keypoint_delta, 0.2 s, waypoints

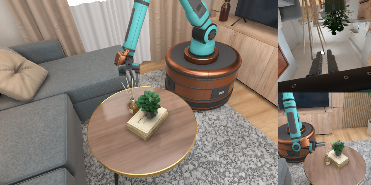R -80 454 653, 22 -10 -97, 97 12 21, 14. Camera 1123, -7 64 76, 99 10 0

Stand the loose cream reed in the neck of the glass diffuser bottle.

R498481509467497494531504508
